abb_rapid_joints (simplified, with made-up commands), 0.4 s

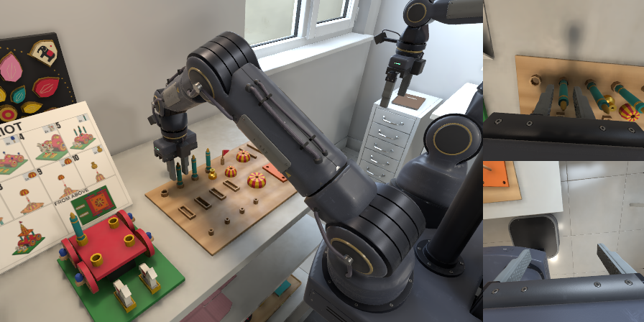R joints -5 -20 -10 121 -24 78 0, 251 -320 263, 0 0 -100, 0 -100 0, 110. L joints -3 55 -1 67 -22 59 14, 604 192 60, 1 0 -100, 1 -100 0, 32. Torso joints 486. Base. Camera -23 580 600, 57 -59 -57, -71 -71 3
T_ROB_R: MoveAbsJ [-4.9,-20.3,-10.3,121.3,-24.1,77.7,0.0], v10, fine, tool0;
T_ROB_R: g_MoveTo 110.0;
T_ROB_L: MoveAbsJ [-2.7,55.5,-1.5,67.3,-22.0,59.4,13.8], v10, fine, tool0;
T_ROB_L: g_MoveTo 31.7;
Set_torso [485.6];
Set_base [0.0,0.0,0.0];

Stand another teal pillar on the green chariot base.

T_ROB_L: MoveAbsJ [-2.3,55.6,-1.2,66.9,-21.7,59.9,13.4], v10, fine, tool0;
T_ROB_L: g_MoveTo 0.0;
Set_base [-0.1,0.0,0.0];
